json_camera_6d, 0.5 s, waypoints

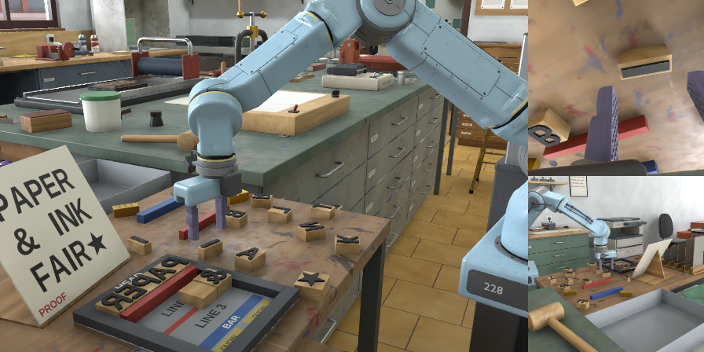R -77 80 869, 0 96 30, -67 22 -71, 50. Base. Camera 388, 0 -95 -30
{"arm": {"position": [-0.077, 0.080, 0.869], "rotation": [0.739, 0.197, -0.644, -0.673, 0.220, -0.706], "gripper": 0.050}, "base": [0.000, 0.000, 0.000]}

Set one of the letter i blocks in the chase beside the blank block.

{"arm": {"position": [-0.076, 0.112, 0.873], "rotation": [0.739, 0.197, -0.644, -0.674, 0.220, -0.706], "gripper": 0.036}, "base": [0.000, 0.000, 0.000]}
